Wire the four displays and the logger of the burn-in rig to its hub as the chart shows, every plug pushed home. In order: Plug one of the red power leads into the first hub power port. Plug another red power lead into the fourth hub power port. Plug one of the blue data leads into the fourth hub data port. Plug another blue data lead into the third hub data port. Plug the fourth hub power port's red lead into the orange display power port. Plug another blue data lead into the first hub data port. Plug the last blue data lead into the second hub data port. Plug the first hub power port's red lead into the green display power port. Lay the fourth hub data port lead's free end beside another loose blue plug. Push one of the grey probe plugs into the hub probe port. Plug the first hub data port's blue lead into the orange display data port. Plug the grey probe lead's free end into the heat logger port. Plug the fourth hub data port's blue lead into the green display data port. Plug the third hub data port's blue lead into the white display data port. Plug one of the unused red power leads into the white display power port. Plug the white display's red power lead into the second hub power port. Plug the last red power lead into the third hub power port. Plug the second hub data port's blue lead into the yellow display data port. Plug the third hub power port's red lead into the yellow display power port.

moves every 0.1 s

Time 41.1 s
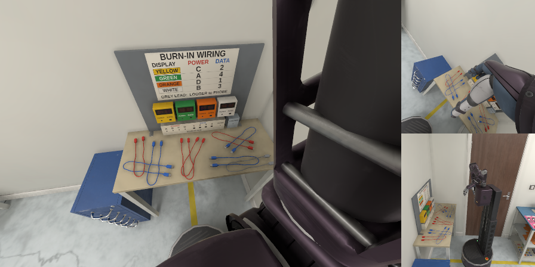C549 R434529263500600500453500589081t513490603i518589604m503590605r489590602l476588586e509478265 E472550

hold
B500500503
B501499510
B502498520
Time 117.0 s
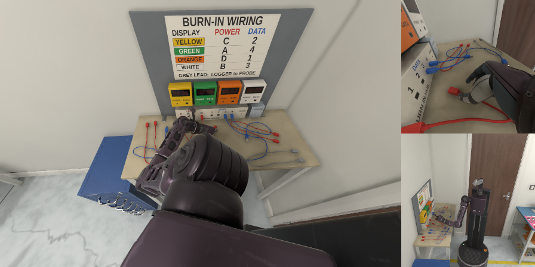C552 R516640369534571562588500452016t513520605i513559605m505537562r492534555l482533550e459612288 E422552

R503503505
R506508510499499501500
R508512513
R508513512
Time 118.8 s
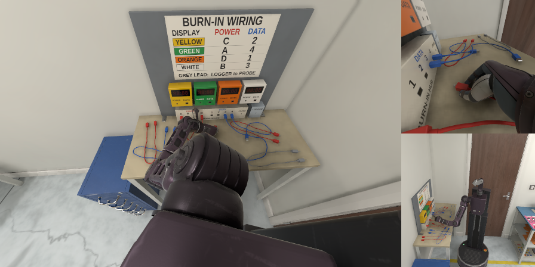C552 R520647375533571562588500453006t513526605i513553606m505537563r492534555l482533550e465613294 E422552

Rt500502499i501497499
Rt500507498i501493497m500500499l500500499
Rt501511496i502489495m500500497r499500497l501500498
R499498499t501515495i502486495
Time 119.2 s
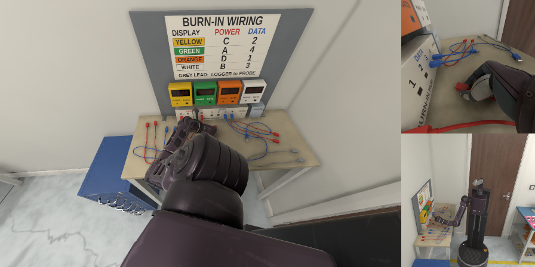C552 R519647375533571562588500453004t514527604i513550605m505537561r492534553l482533549e465613294 E422552

R500490499t501521492i503481492m500500497l501500498
R501480500t500515495i502486495m500500497r500500498l500500498
R502469500500498500500t500509497i501491497r500500498l500500498
R504461501500495500500m500500497r500500498l500500498
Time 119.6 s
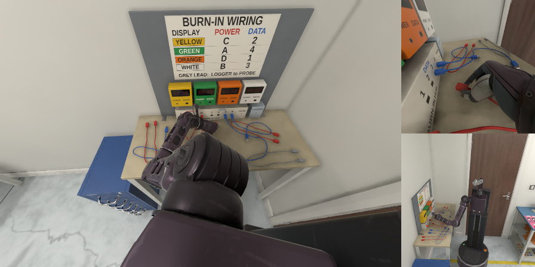C552 R520638375532572562589500454004t513527604i513551605m506537558r491534551l482533546e462612294 E422552

R509461503500489500500r500500498l500501498
R514465505500484500500m500500497r500501498
R516468506501481500500t501511497r500501498l500501498
R517468507501481500500t501510497m500500498r500501498
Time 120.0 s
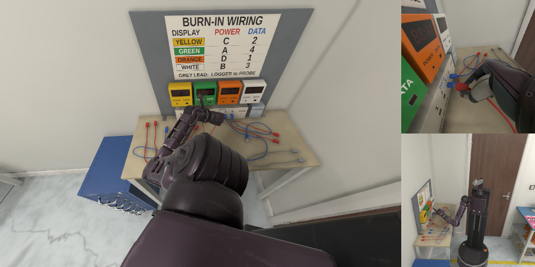C552 R525623378516571568597501476004t513527604i513551605m506537555r492535549l482534544e463611296 E422552

R517468507501480499500m500501498l500501499
R516470507501481499500r500501499l500501499
R514477509501483499500
R511487511500486500500
